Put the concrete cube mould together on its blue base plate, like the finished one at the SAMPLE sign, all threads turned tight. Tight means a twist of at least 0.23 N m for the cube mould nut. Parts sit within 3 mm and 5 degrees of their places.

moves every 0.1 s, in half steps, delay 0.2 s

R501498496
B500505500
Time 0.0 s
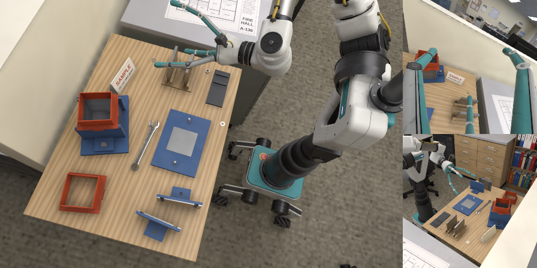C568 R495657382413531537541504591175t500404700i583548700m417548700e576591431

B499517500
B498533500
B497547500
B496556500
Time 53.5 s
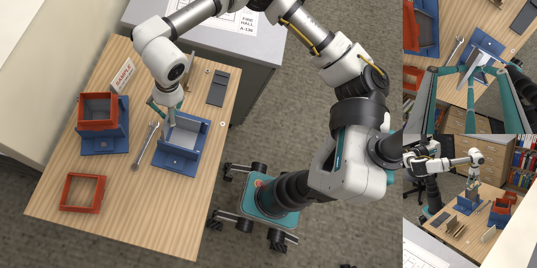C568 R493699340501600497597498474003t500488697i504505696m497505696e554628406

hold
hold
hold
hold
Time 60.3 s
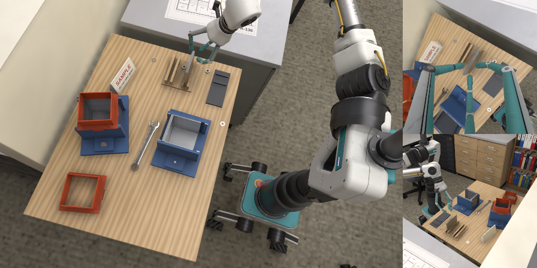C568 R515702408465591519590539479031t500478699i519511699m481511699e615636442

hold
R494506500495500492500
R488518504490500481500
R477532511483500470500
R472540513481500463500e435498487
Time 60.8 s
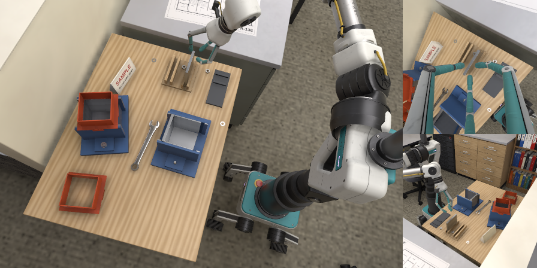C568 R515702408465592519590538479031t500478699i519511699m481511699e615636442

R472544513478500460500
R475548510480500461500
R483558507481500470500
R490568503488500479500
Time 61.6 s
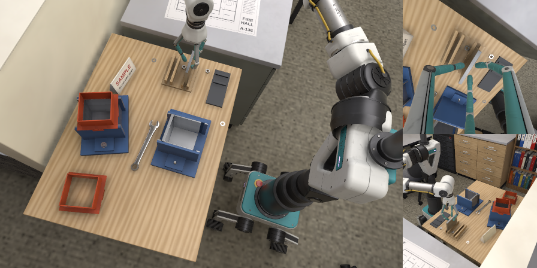C568 R511720410500600500597500475031t500478699i519511699m481511699e595640438

hold
Rt500502500i498499500m502499500
Rt500505500i496498500m503498500
Rm503498500
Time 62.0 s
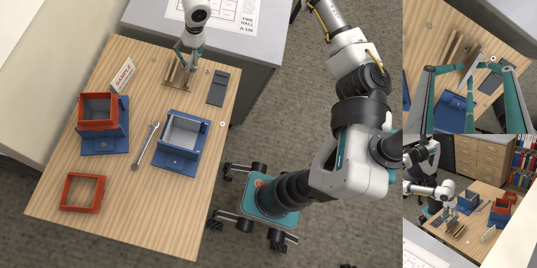C568 R510725410500600500597500475031t500478699i519511699m481511699e595642438

Rt500502499i497498499m503498499
Rt500510496i486492495m514492495
Rt500502500i498498500m502499500
Rt500507498i491495497m508495497
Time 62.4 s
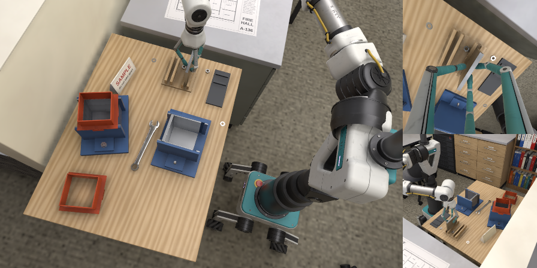C568 R510725410500600500597500475022t500483699i515509699m485509699e595642438

Rt500509497i492494496m507494497
Rt500511496i489492495m511492495
Rt500521492i480485490m521486490
Rt500529487i472480483m528480483
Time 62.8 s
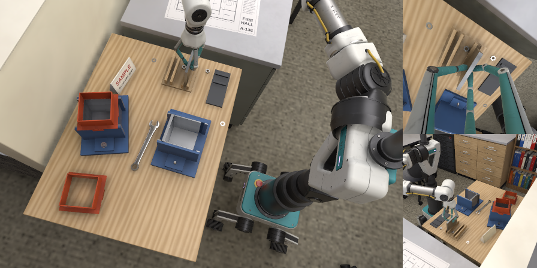C568 R510725410500600500597500475007t500487697i506506696m493506696e595642438

Rt500530487i473480484
Rt500531486i472478483m527479483
Rm527478483
Ri473477483
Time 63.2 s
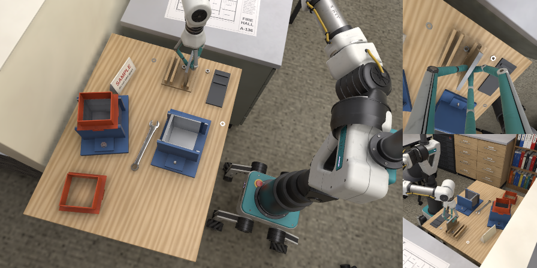C568 R510725410500600500597500475003t500488697i504505696m496505696e595642438

Rm527477483
hold
R501486498t500531486i474476483m526477483
R501468498
R501440492t500530487i470480481m530480482
R503408480e503464497
R508392454
R511398421
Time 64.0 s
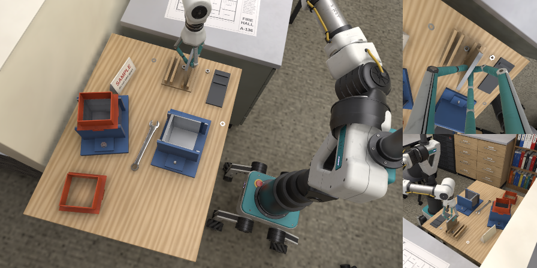C568 R510720410500600500597500475003t500488697i503505696m496505696e595641438

R513412392
R515428376
R517436370500502500500
R518442368
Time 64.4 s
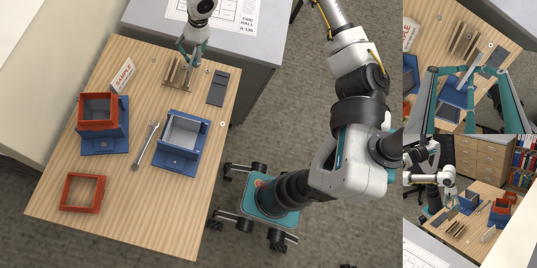C568 R512705397499600500597500475003t500488697i503505696m496505696e593634437

R518448366e451464465
R516452366e443462458
R517456364e438462452
R518462362501502498500e435464449
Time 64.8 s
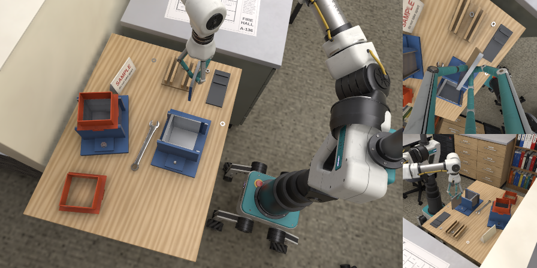C568 R514696376499600500597501474003t500488697i503505696m496505696e585628432

R517468364e434470447
R519474364e432472440
R518488373e438478442
R515502388e446486449
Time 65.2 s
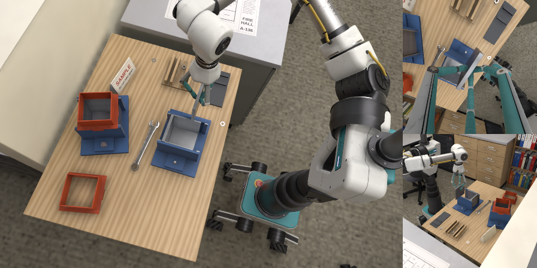C568 R517691350500600501596500473003t500489697i503505696m496505696e571620420

R512516413e457496459
R508528443e471510479
R505526468e481516489
R505516487e494512500
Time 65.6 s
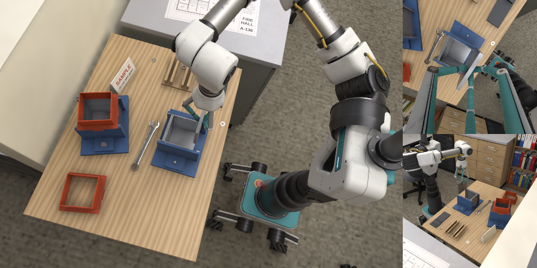C568 R519693335500600501596500473003t500489697i503505696m496505696e563618413

Re501502503
hold
hold
hold
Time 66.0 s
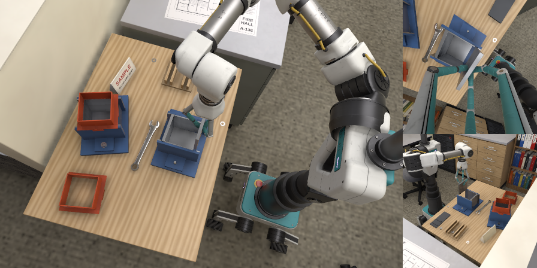C568 R520696333500600500596500473003t500489697i503505696m496505696e561619411

hold
hold
hold
R501492496
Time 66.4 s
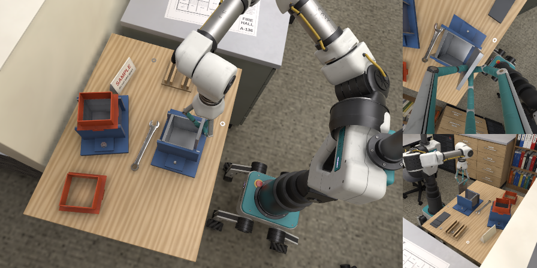C568 R520696333500600500596500473003t500489697i503505696m496505696e561619411

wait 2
R501496496499500502500
R501500496499498502500
R501504496
R501506496499498502500
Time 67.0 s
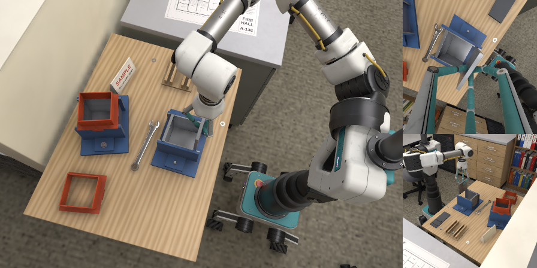C568 R520697333500600500596500474003t500489697i503505696m496505696e561619411

R501506496
R503506497
R503504499
hold
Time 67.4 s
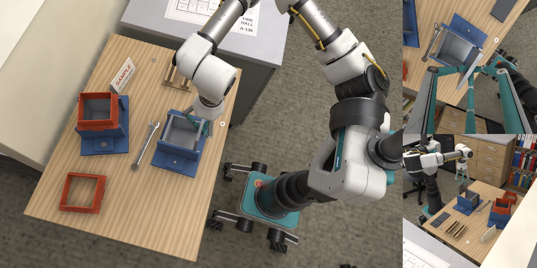C568 R519699332499600500597501475003t500489697i503505696m496505696e561620411

hold
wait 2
R501514496
R501536496
R501562496
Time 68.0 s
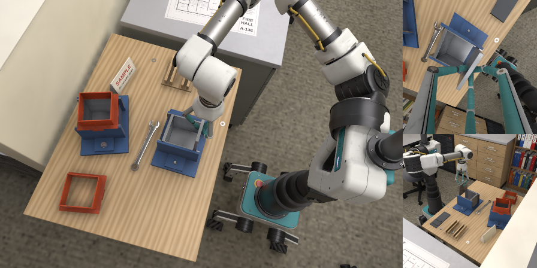C568 R520700333499600500597501475003t500489697i503505696m496505696e561621411

R501572498
R503576499
R503572497
R503560497
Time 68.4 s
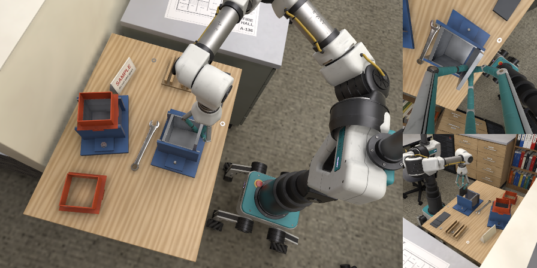C568 R519709333499600500597501474003t500489697i503505696m496505696e559625412

R503544497500498500500
R503530497
R503520497e498508499
R503512497
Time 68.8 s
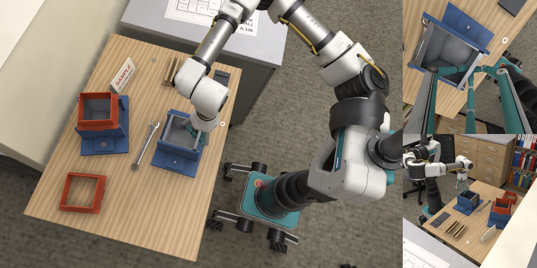C568 R519721333499600500597501475003t500488697i503505696m496505696e557632412

hold
hold
hold
R501494498
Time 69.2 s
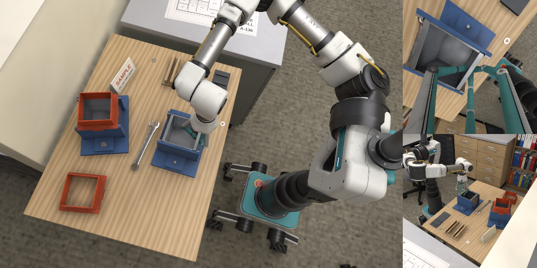C568 R519724333499600500597501475003t500488697i503505696m496505696e557632411

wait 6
Ri471479481m529480481
hold
Ri472479481m528480482
Ri473479481m527480482
hold
R501498498t500524490i479483486m521484486
Rt500509497i494493496m506494496
Rt500499500i505500500m495500500
Rt500499500i506501500m494500500
Rt500499500i506501501m494500501
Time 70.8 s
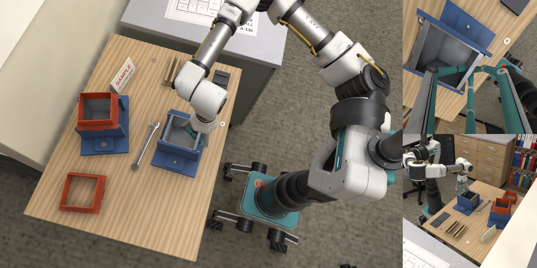C568 R519724333499600499597501475004t500488697i504506695m495505695e557633412

Rt500498500m496501501
Rt500497500i503501501m497501501
Rt500497500i501501500m499501500
R503496497t500499500i500501500m500501500
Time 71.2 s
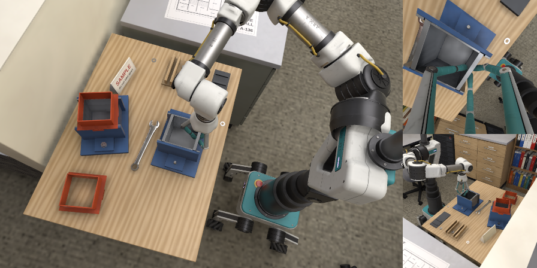C568 R519724333499600499597501475013t500485697i509507696m490507696e557633412

R503472497t500502500m501500500
R503446497t500497502i508501503m493502503
R514426507500500511500t500497501i504499502m496500502
R530424522500498519500t500502500i497496500m503497500
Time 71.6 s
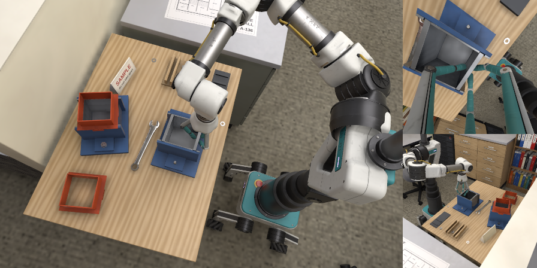C568 R520723333499600499597500475016t500484697i510509696m489508696e557632412

R557444548500494517500t500500501i502501501m498501501
R577470570502492507500t500499501
R587506584503490491500i505503502m496503502e589514572
R584534585503490480500e581530565
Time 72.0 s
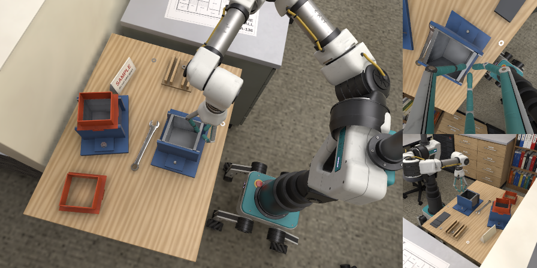C568 R523711336491600499597508476017t500483698i512506698m488507698e564626417

R577556575502490482500
R567572562500492487500
R553574547502492494500
R537566533501494498500
